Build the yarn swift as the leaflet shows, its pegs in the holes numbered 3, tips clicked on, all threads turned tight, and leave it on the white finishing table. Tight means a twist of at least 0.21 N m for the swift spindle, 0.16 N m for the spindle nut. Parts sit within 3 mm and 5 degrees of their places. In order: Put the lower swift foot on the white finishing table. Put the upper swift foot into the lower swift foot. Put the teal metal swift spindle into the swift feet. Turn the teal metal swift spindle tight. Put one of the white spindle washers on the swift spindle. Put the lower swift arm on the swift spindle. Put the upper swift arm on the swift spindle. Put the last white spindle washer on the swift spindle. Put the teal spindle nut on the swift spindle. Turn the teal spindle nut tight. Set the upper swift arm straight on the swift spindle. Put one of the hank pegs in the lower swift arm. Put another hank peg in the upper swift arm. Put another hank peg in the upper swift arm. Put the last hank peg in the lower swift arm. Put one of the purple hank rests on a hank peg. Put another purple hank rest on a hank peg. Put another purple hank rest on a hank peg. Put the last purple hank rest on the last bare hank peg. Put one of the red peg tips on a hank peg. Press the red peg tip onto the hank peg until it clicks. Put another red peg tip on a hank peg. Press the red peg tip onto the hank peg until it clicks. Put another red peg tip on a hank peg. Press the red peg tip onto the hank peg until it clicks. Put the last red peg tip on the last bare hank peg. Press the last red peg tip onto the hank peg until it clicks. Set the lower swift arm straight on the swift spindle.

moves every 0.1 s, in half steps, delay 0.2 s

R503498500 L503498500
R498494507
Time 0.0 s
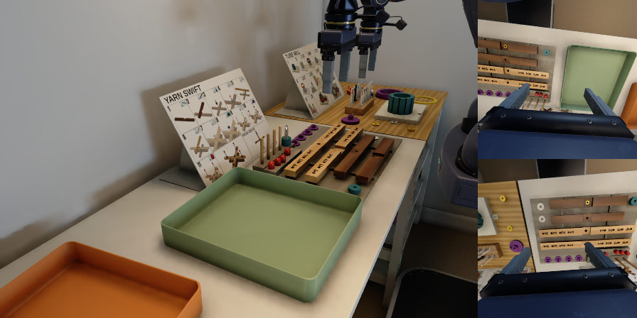C525 R598570562500600500449500414110e673497579 L551557473500600500449500414110e619490434

R490484517500500500460
R475494539500502500460
R460518560500504500460
R450544576500506500460
R446558581500504500460
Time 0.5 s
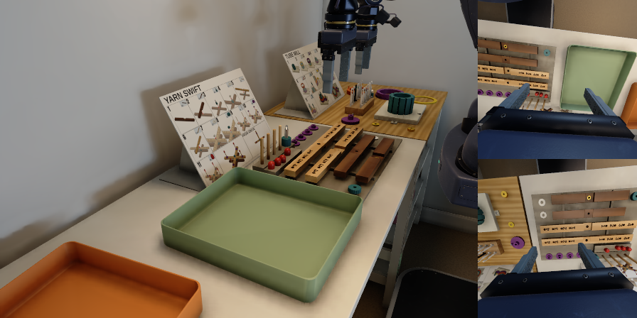C525 R594569568500600500448500414075e671498580 L551557473500600500449500414110e619490435

R448566580501504502460
R448570577501504502461
R450574576501504502500
R448578574501504502500
R450578570501504502500
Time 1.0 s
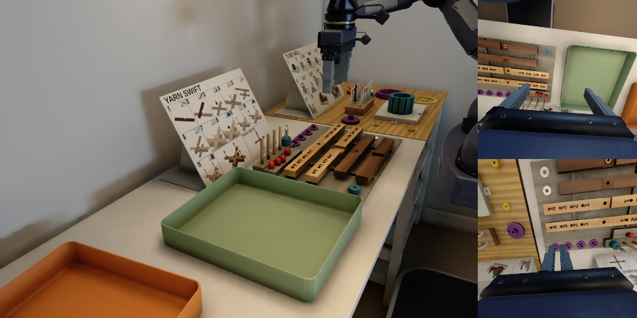C525 R578588591501600500445500417000e654512588 L551557473500600500449500414110e619490434

R453580571501504502500e447578525
R453582568501504502500
R457586565501504502500
R463582553501504502500
R471574542
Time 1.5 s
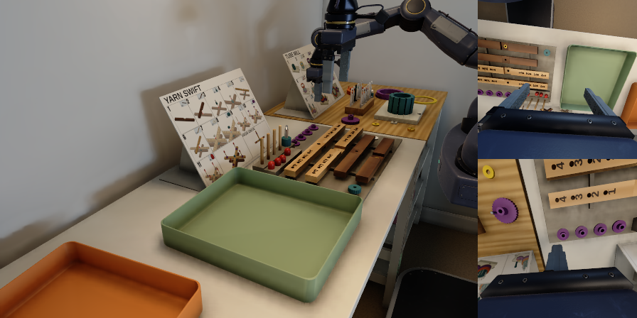C525 R567607608501600500442500419000e643528593 L551557473500600500449500414110e619490434

R481560527
R489544516
R496526508
hold
R500500500
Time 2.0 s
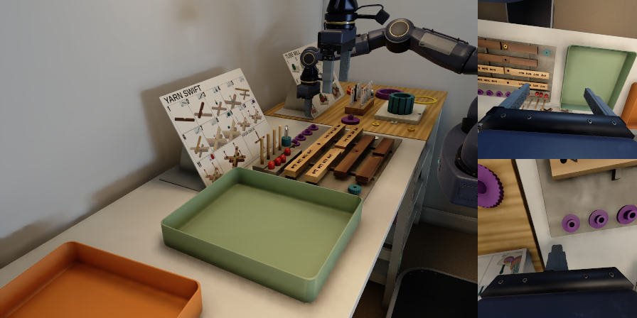C525 R561625616500600500441500419000e633546594 L551557473500600500449500414110e619490434

hold
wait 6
R504496499
hold
hold
hold
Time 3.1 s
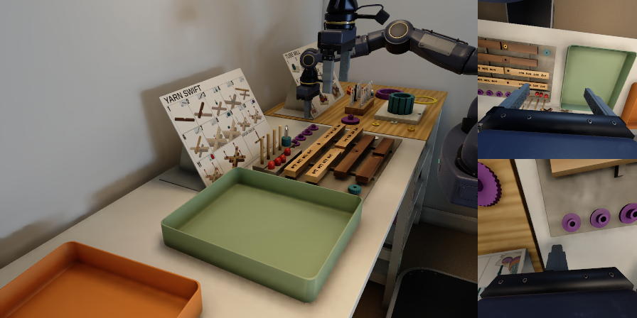C525 R560625616500600500441500419000e633546594 L551557473500600500449500414110e619490434

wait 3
R502516499
R502532499
R503538500
R503530500
R509522498
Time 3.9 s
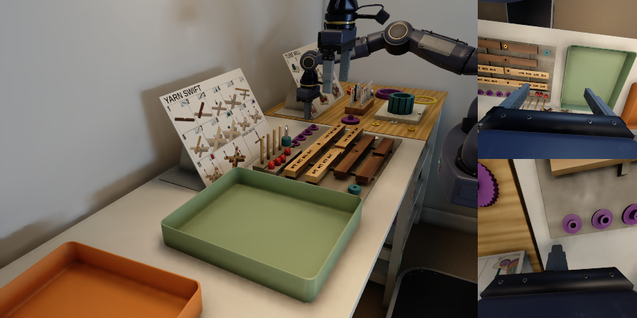C525 R560629616500600500441500419000e632549594 L551557473500600500449500414110e619490434

R515514494
R521506492
R524500489
R529500485
R528498487
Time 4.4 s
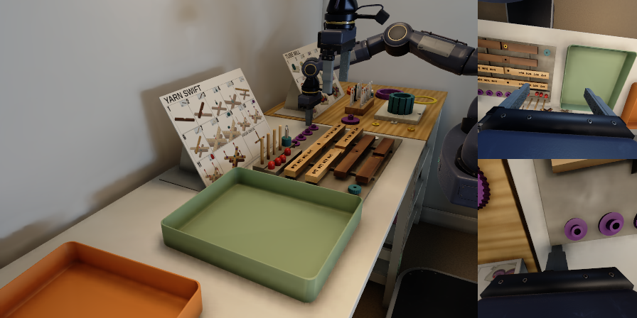C525 R562633616500600501441500419000e634548595 L551557473500600500449500414110e619490434

R529498488
R527498489e520486513
R527498489
R526498488
R518498491
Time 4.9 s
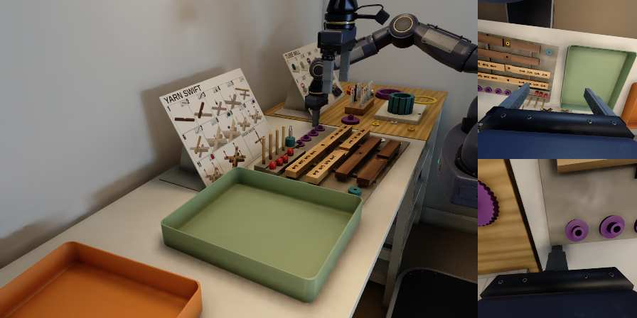C525 R570633612500600501441500419000e640541598 L551557473500600500449500414110e619490434

hold
hold
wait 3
R512500496499502498500
R521500494499504498500
R525500493500504500500
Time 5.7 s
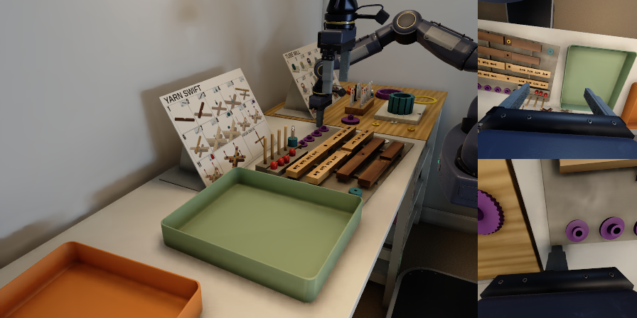C525 R572633611500600501441500419000e641539599 L551557473500600500449500414110e619490434

R524498495500504500500
R524498495
R524498495500504500500
R524498495
R521498494499504498500
